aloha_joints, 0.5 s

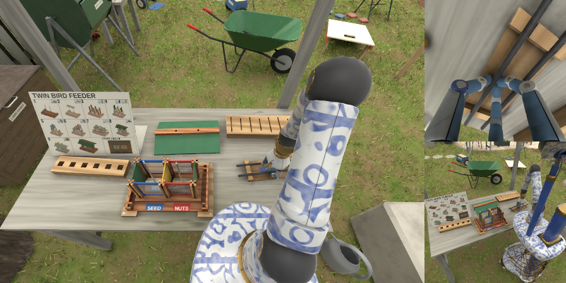R joints 16 39 -2 125 4 16 -27, 410 -113 826, 1 -1 -100, 99 11 1, 8, tips 0 -16 147, 9 6 145, -6 6 146. Torso joints 579. Base. Head 0 54. Camera 13 151 1594, 59 0 -81, 0 -100 0
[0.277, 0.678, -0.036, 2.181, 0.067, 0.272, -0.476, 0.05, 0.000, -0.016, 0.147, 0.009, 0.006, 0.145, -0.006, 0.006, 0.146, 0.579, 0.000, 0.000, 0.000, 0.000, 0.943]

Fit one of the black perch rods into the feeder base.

[0.207, 0.460, -0.071, 2.197, 0.047, 0.490, -0.418, 0.00, 0.000, -0.010, 0.145, 0.007, 0.004, 0.143, -0.002, 0.001, 0.143, 0.579, 0.000, 0.000, 0.000, 0.002, 0.943]
